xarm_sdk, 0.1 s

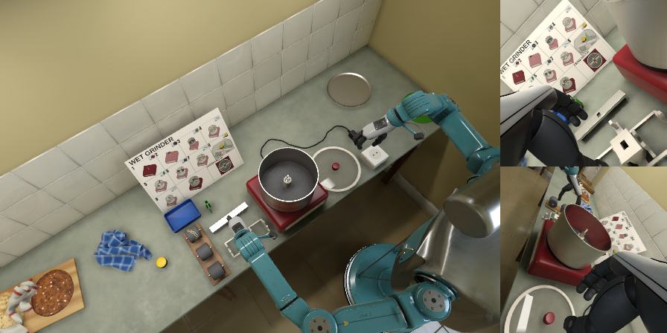R 471 -131 274, 0 0 -100, 70 71 0, 36, tips 15 22 124, 21 73 126, 4 72 126. L 650 386 149, 0 0 -100, -96 28 0, 65, tips 15 -7 124, 21 -87 125, 4 -87 125. Base. Camera 376 545 1289, 33 -30 -89, -77 -64 -7
right.set_servo_cartesian([470.7, -130.8, 273.9, -179.9, 0.2, 135.3])
right.set_gripper_position(316)
right.move_thumb(14.8, 21.8, 124.0)
right.move_index(21.1, 72.7, 125.6)
right.move_middle(4.2, 72.2, 125.6)
left.set_servo_cartesian([649.6, 386.4, 148.6, -179.9, -0.2, -106.1])
left.set_gripper_position(578)
left.move_thumb(14.7, -6.9, 124.3)
left.move_index(21.4, -87.1, 125.4)
left.move_middle(4.3, -87.2, 125.1)
base.move(0.0, 0.0, 0.0)

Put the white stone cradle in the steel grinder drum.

right.set_servo_cartesian([470.9, -130.8, 273.8, -179.9, 0.1, 135.3])
right.set_gripper_position(317)
right.move_thumb(14.9, 21.7, 124.0)
right.move_index(21.2, 72.7, 125.6)
right.move_middle(4.1, 72.4, 125.6)
left.set_servo_cartesian([649.8, 382.8, 124.2, -179.9, -0.2, -106.1])
left.set_gripper_position(581)
left.move_thumb(14.8, -7.0, 124.2)
left.move_index(21.3, -86.5, 125.3)
left.move_middle(4.4, -86.5, 125.0)
base.move(-0.1, 0.0, 0.0)
